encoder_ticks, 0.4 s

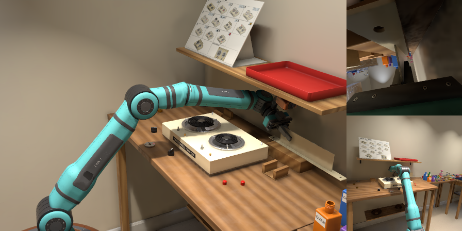R joints 27 36 66 -67 79 98, 820 -619 95, -32 -86 -41, 94 -35 0, 3. Base. Camera -627 -1351 826, 67 64 -38, 69 -72 -1
2358,2454,2796,1281,2947,3161,3,0,0,2048

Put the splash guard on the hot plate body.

2352,2428,2823,1275,2945,3195,0,0,0,2048
